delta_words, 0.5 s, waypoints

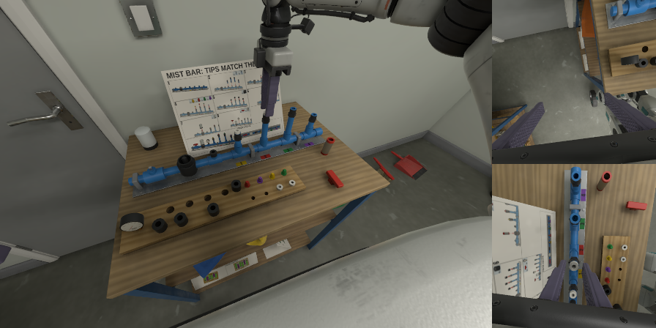R 66 270 467, 0 100 0, 24 0 -97, 34. L -444 276 38, 0 100 0, 95 0 31, 128. Base. Head -18 49. Camera 465, 0 75 66, 100 0 0

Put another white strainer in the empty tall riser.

R right 12 up 8 near 53 L right 0
